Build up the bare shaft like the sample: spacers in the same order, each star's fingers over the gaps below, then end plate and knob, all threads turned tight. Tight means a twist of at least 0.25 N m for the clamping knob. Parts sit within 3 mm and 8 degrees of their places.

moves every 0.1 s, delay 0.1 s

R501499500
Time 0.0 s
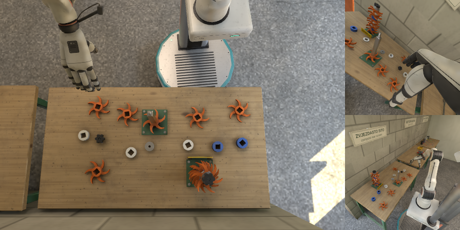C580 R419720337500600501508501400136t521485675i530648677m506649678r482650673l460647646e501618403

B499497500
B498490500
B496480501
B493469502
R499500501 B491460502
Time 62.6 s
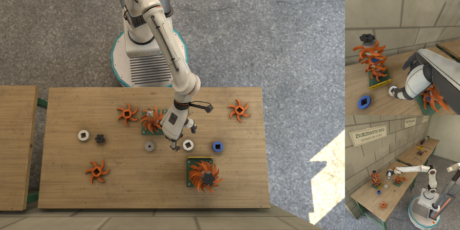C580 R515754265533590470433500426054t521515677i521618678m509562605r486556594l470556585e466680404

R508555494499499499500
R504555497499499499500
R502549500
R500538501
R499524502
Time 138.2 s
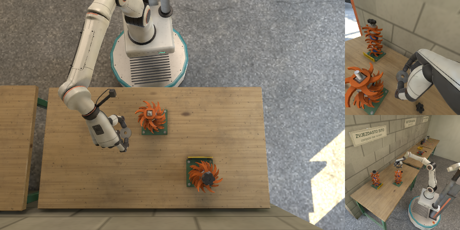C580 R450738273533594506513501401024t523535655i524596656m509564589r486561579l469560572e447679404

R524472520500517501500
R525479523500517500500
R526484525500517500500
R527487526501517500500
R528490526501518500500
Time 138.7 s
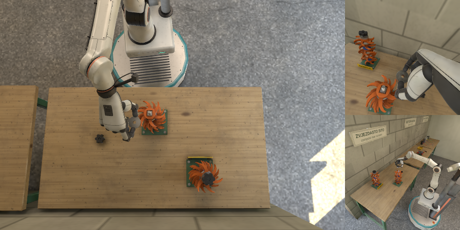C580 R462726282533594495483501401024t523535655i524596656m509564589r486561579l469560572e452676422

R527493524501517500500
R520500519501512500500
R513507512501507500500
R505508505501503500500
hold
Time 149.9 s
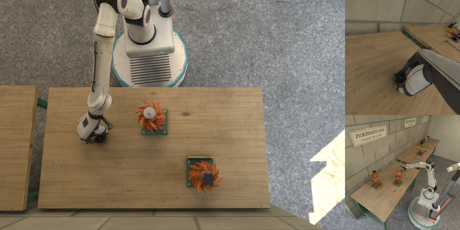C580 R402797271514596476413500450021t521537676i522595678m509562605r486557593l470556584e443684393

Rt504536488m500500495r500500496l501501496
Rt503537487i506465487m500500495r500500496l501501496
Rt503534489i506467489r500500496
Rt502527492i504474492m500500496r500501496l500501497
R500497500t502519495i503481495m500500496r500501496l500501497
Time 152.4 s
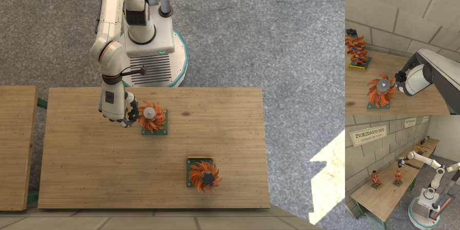C580 R464720290525597493475499403019t521539676i522594678m509564589r486561579l469559572e453675430

R532491510501488498500
R520503506501492498500t504534489i504466488
R509506503
hold
hold
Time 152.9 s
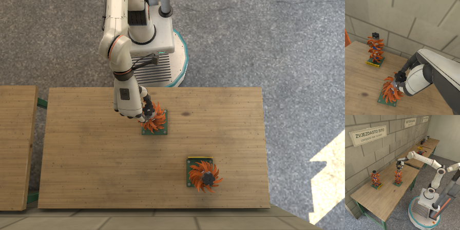C580 R474718293527596497487500401019t521539676i523594678m509564589r486561579l469559572e453675431

hold
R500500500
hold
R499502500
R498505500499500499500
R498507500t505533489
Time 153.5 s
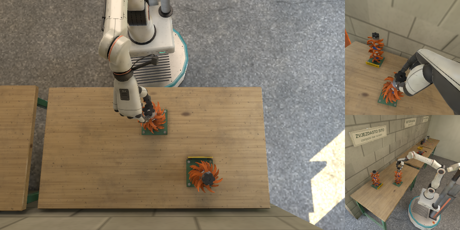C580 R474719293527596497487500401019t521539676i523594678m509564589r486561579l469559572e453675431

R498506501
R499506501499500500500t505531490i503469489
R500506501t504524494i502476493m500501499r500501499l500501499
R500504500t503516496i501484496m500501498r499502498
Rt502514497i502486497m500500499r499501499
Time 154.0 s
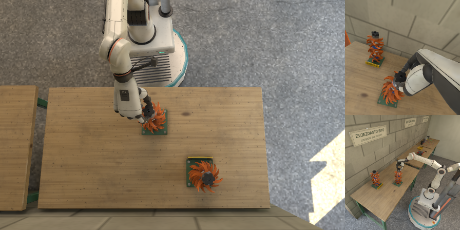C580 R473723292528596496487499401020t523538676i522594678m509565588r486562578l468560571e453675432

hold
Rt501515496i502485496m500499501l501499501
hold
R500501501
R499504501499500499500
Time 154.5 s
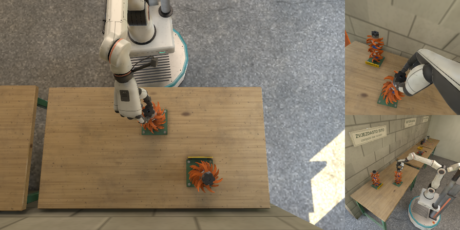C580 R473724292528596496487499401020t523538676i521594678m509564588r485562579l468560572e453675432

R499506501498500498500
R499507501
R499506501499502499500
R499502501499506499500
R500501501500511500500t501520495i503480494m500500501r500500501
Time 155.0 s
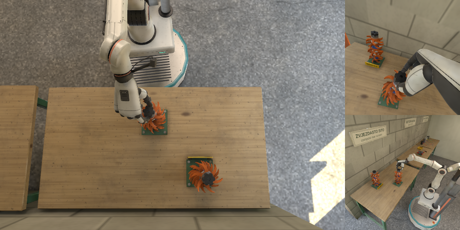C580 R473726293530595492483497401020t523538676i521594678m509564588r485562579l468560572e453675435

R500501502500515500500t501524494i503476493
R500501502500518500500t502528492i504473491
R500502502500519500500t502531490i505469489
R500502502500519501500t503535488i506466487
R500502502500519501500t503537487i507464486
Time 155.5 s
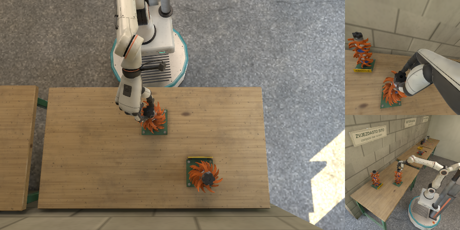C580 R474726293528595484456497410019t523539676i521594677m509564589r485561580l469559572e452675438

R500502502501519501500
R500502501501519500500i505464486
R501501500500519500500
R500502501500519501500
R500502501500515501500
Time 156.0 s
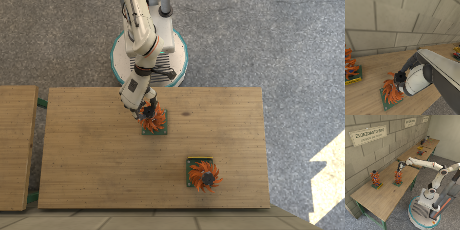C580 R474726293519595475425498433019t523539676i523594678m509564589r485561580l469559572e452675434

R499502500501508501500
hold
Rt503535488i505465487
hold
Rt501518495i501482495
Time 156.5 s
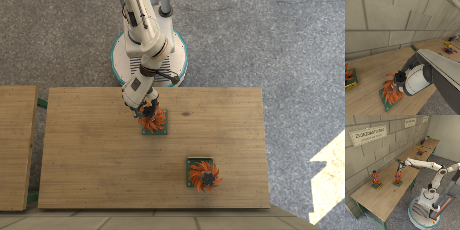C580 R474726293517595474421498439019t523539676i524594678m509564589r485561580l469559572e452675432

Rt499500500i499500500
R498502499t500499500i499501500
R497501499t500499500i500502500
R497501499t500499500i500502500
R496500498t500499500i500503500
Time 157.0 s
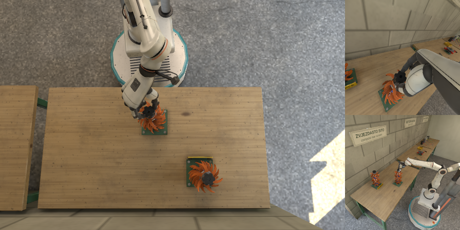C580 R473726293517595474421498439024t523535676i523596678m509564589r485561580l469559572e452675432

R495499497t499493500i499508500m500499506r500497504l501498504
R495499497t498487500i499513500m500499508r500498504
R495499497t498488499i499510500m500500508r500497509l501497508
R495498498t498491500m499500508r500499506l500499505
R496498498t500499500m499499507l501499503
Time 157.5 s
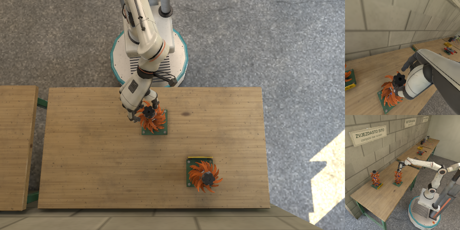C580 R471726291517595474421498439045t521520676i522609678m509563598r486558587l469556579e453675431

R497498498t500503500m500499506r500500503l501500502
R500499494500498500500i500501500r500500503l501500502
R504499485500496500500t500504500r500500503l501500502
R503499478500496500500r500500503l500500503
R497500476500495500500t503506500r500499502
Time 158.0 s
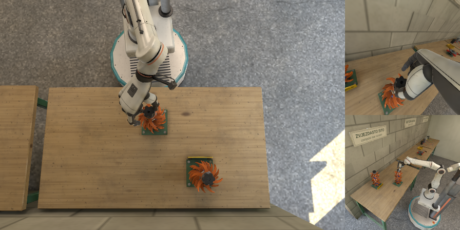C580 R472726286518595476424498435048t520517676i522610678m509562605r486558592l470556583e454675426

R489500479499495500500t502508500l501500502
R482499484499495500500t500510500
R478499491499494500500t497511500
R476499499499494501500t493509500
R478500508500494501500t491504499
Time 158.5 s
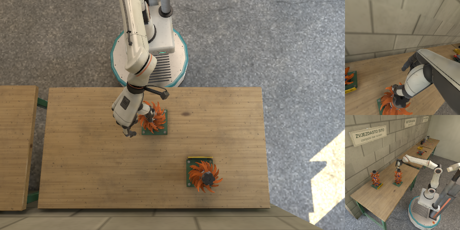C580 R466726278520595478430498429039t528526677i522610678m509562605r486557594l470556585e455676421

R483500515500494500500t491500499
R491500519499494500500t493496500
R498500522499494500500t495494500
R507500521500495501500t498492501
R513500518501495501500t500492501
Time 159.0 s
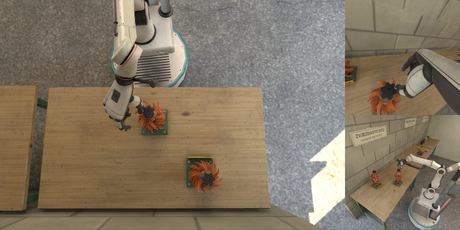C580 R460726286522595480438498422036t517529676i522610678m509562605r486557594l470556585e453675430

R519500512501495500500t502492501
R523500505500495500500t504493500
R523500496500495500500t505494500
R521500489501494500500t506497500
R516500482501494500500t506500500
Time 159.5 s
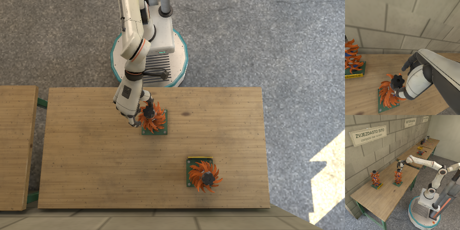C580 R472726288523596483447498415047t518518676i522610678m509562605r486557594l470556585e453675432

R510499478500495499500
R501499477500495499500t504504500
R493499478500495500500t502506500
R485499482499495500500t500508500
R480499489499495500500t497508500
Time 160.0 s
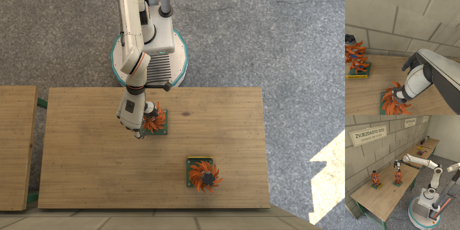C580 R473726277524596487455499411047t528518677i522610678m509562605r486557594l470556585e454676420

R477499497499495500500t493507500
R477500505499494500500t491503500
R480501512499494500500t490499500
R486501519500494500500t491495500
R495500522500494501500t494493500
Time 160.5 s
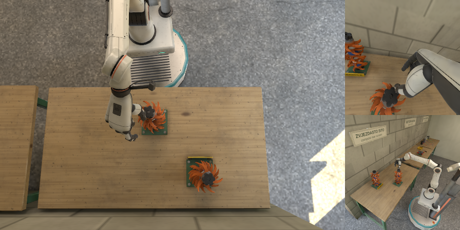C580 R463727280526596490465500406036t520529676i522611678m509562605r486557594l470556585e453676423

R503500523499495501500t497492500
R511500520500495501500t500492500
R518500515501495500500t502493501
R521500508501495500500t503494501
R523500501500495500500t505496501
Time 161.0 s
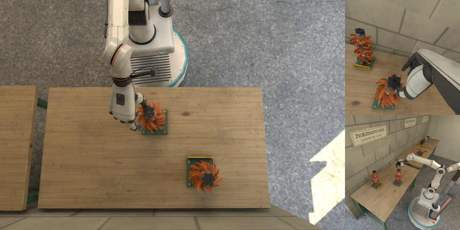C580 R469727288525596492473499404044t516521676i522611678m509562605r486557594l470556585e453675430

R522499493500495500500t506499500
R519500486501495500500t506501500
R512500486501496500500t505503500
R505500492500498499500t504505500
Rt502506500
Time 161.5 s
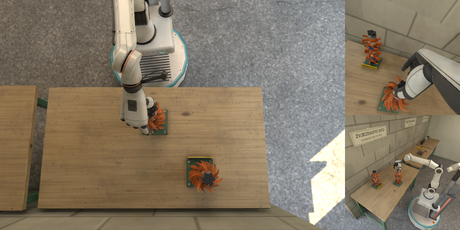C580 R478727284525597495482500402048t522517677i522611678m509562605r486557594l470556585e454675424

Rt501507500
Rt500507500
R499499497499499500500t499507499
R499499488500497500500t498506499
R496499480500495501500t497506499
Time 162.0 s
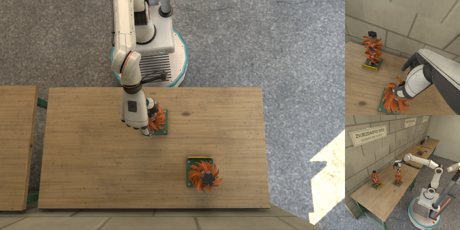C580 R479727282526596495483500401044t525521677i522611678m509562605r486557594l470556585e454676421

R490500479500494501500
R484500485500494500500t493506499
R479500492500494500500t492503500
R478500500499494500500t491499500
R480501508499495500500t493495500
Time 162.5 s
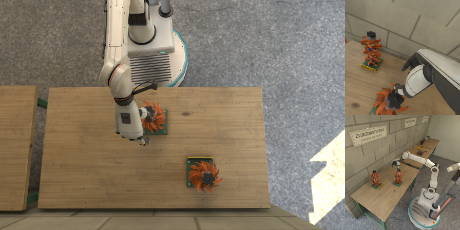C580 R471727275525597498494500400035t522530676i522611678m509562605r486557594l470556585e453677413

R485500515499495500500t495493500
R491500520500494500500t498493500
R499500522500494501500t500492501
R507499522500495501500t502493501
R514499519500495501500t504494501
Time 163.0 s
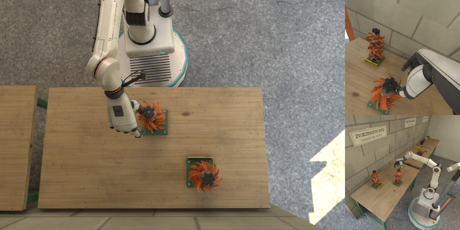C580 R467727283525597500503499400041t516524676i522611678m509562605r486557594l470556585e452676419

R520500513501495500500t505495501
R524500507501494500500t506497501
R524500498501495500500t506500500
R521499491500496500500t505502500
R516500484t504504500
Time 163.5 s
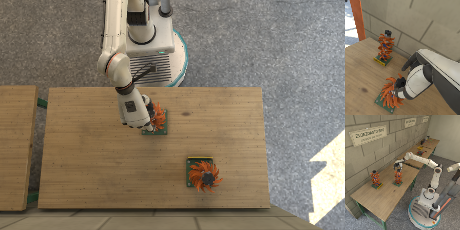C580 R479727287524597503512500401048t521517677i522611678m509562605r486557594l470556585e453676421

R508499481t503506500
R499500479t501507500
R491499480t499507499
R484499483t496507499
R478500489
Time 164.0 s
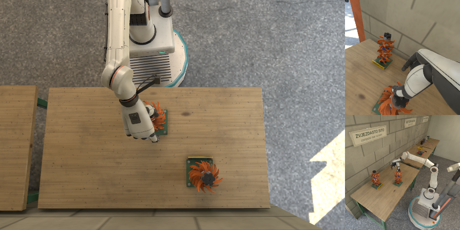C580 R480727276524597504513500401041t529524676i522611678m509562605r486557594l470556585e453678409

R476500497t493501500
R476500505t493497500
R480500513t493494501
R485500519t496492501
R492500523t498490501
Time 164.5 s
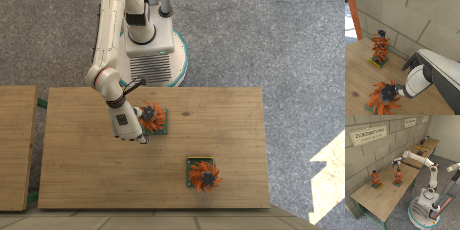C580 R470727277524597503513500401035t520530676i522611678m509562605r486557594l470556585e452678410

R501500524t501490501
R509499522t503491501
R516499518t505493501
R521499512501500500500t507495500
R523500504t508497500
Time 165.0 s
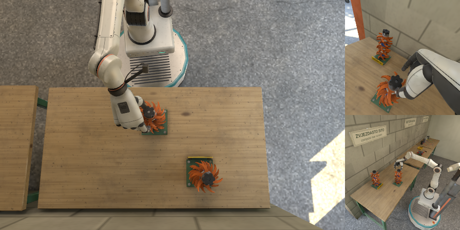C580 R474727287524597503514500401048t516517677i522611678m509562605r486557594l470556585e453676421

R523500495t509501500
R519500488t506507500
R511499482t501507500
R503499480t499508500
R494499479t496510500
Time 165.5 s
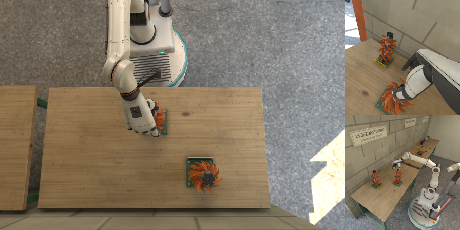C580 R483727282524597504514501401050t527515677i522611678m509562605r486557594l470556585e453676416

R486500481t493510500
R480500486t493507500
R475500492t491507499
R474500501t489504499
R473501509t486497499
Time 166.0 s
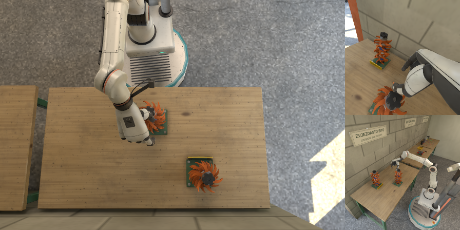C580 R474727275524597504513501401032t523533676i522611678m509562605r486557594l470556585e452678408

R473500517t492492500
R478499524t499492501
R493499530t504494501
R508499532t505497501
R522499528t504499500
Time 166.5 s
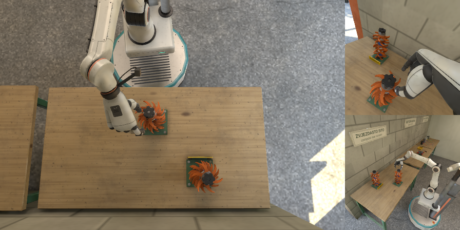C580 R466727286524597503513500401042t519523677i522611678m509562605r486557594l470556585e451676417

R524499520
R514500510
hold
hold
R499499500
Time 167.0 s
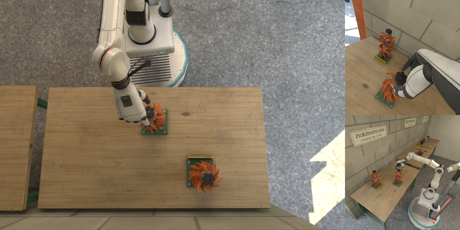C580 R474727293524597503513500401042t521523677i522611678m509562605r486557594l470556585e453675426

hold
R500499500500499500500t500503500i500499500
R500499500500494500500i500498500
R499499499500488500500t500509499i500492499m500500498r500500498l500500498
R499500499500484500500t500501500i499500500m500500501r501500500l500500499
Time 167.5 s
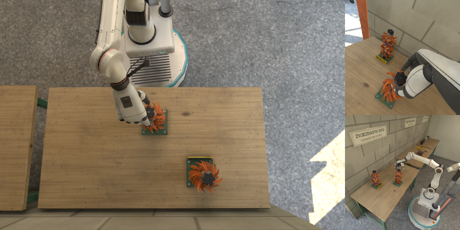C580 R474727292523597506523500403037t521527676i522607678m509562605r486557593l470556584e452676423

R500500500500482499500i500501500r500500501l500500501
R500499500500482499500i500502501r500500501l500500501
R500499499500482499500
R500499499500482500500t500499500
R500500500500484500500
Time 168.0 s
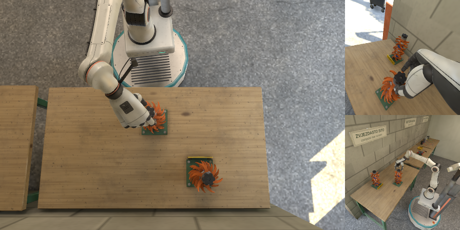C580 R474727292521597512551500414038t521526677i521608678m509562606r486557594l470556585e451677414

R500499501500490499500
hold
hold
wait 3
R499500501
hold
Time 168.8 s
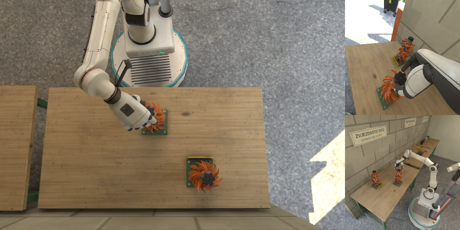C580 R474727292520597515561500421038t521525677i521608678m509562606r486557594l470556585e450678408

hold
hold
R500500501t500505500i500494500
hold
R500500501t500505500i500494500
Rt500504500i500494500
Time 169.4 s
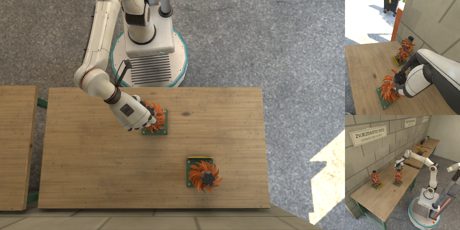C580 R474728292520597515561500421032t522530677i522603678m509562606r486557594l470556585e450678408

Rt500504500i500494500
Rt500504500i500493499
Rt500504500i500493499
Rt500504500i500499500
Rt500504500
Rt500507498i500492498m500500499r500500499l501500499
